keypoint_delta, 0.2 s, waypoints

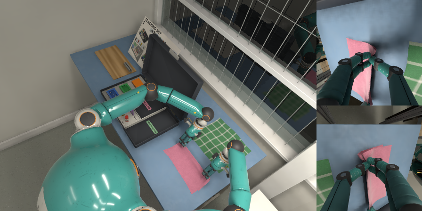R 325 1082 392, -35 91 -21, -78 -41 -48, 0, tips 0 -7 146, 12 2 147, -12 4 147. L 220 1083 565, -34 92 -21, 78 40 48, 0, tips 0 8 145, 12 -4 147, -12 -2 147. Base. Camera 1129, 6 80 60, 100 -7 0

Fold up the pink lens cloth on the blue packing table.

R513515508498500497498500498t500520490i500486493m500484493 L512515509500500500493496496t500483491i500513493m500513493
